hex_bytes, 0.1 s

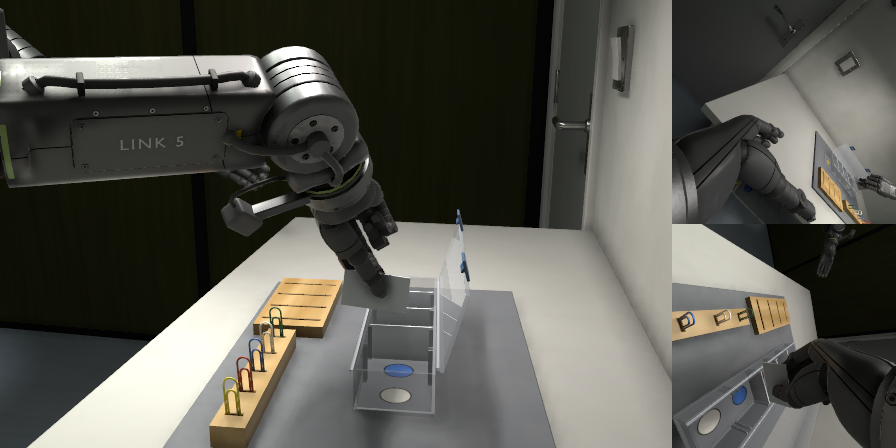R 34 209 586, 48 88 2, -15 7 99, 0, tips 13 35 104, 20 49 104, 5 45 105, -8 35 49, -18 35 44. L -163 174 1092, 27 8 -96, -87 -41 -28, 81, tips 13 10 103, 18 -89 104, 3 -89 105, -11 -90 102, -24 -88 86. Base. Camera 302, 0 25 97, 100 1 0

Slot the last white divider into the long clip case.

7FF7B682C7F38187E8FFF800800800800800800800800800800800800800800800800800800800800800000800800800800800800800800800800800800800800800800800800
